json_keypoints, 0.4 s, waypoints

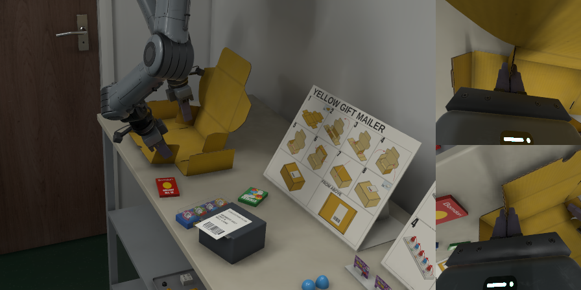R 65 -87 51, 55 19 -82, 4 97 25, 6. L 223 158 44, 25 0 -97, 1 -100 0, 6. Base. Camera -462 -1616 863, 37 82 -44, 92 -40 4
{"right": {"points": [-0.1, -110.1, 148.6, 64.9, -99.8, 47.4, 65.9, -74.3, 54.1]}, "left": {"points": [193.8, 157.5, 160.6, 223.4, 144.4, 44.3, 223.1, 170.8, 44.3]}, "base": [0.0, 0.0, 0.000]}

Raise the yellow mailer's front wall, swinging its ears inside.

{"right": {"points": [71.0, -105.4, 174.9, 87.2, -95.3, 56.0, 89.7, -75.6, 59.7]}, "left": {"points": [193.5, 157.3, 157.7, 223.1, 147.6, 41.4, 222.9, 167.6, 41.4]}, "base": [-0.1, 0.1, 0.000]}
